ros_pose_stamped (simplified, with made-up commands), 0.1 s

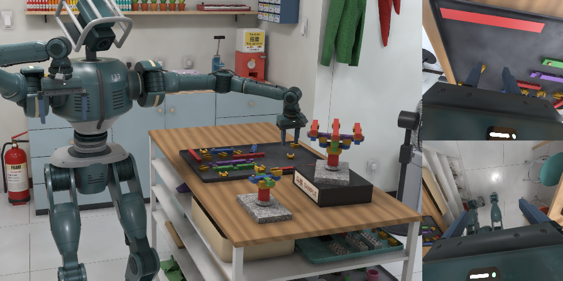R 378 -175 1143, 0 0 -100, 0 -100 0, 110. L 211 767 908, -17 12 -98, -22 -97 -8, 45. Base. Camera 1958 -463 1551, -86 42 -29, 44 90 2
right_pose: {position: {x: 0.3780, y: -0.1749, z: 1.1428}, orientation: {x: 1.000, y: 0.000, z: 0.000, w: 0.000}}
right_gripper: {position: 0.1100}
left_pose: {position: {x: 0.2110, y: 0.7666, z: 0.9079}, orientation: {x: -0.989, y: 0.108, z: 0.093, w: 0.050}}
left_gripper: {position: 0.0447}
base: {forward: 0.0000, left: 0.0000, turn_left: 0.000}

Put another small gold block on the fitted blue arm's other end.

right_pose: {position: {x: 0.3779, y: -0.1750, z: 1.1427}, orientation: {x: 1.000, y: 0.000, z: 0.000, w: 0.000}}
left_pose: {position: {x: 0.1802, y: 0.7918, z: 0.8903}, orientation: {x: -0.976, y: 0.186, z: 0.106, w: 0.048}}
base: {forward: -0.0001, left: 0.0001, turn_left: 0.000}
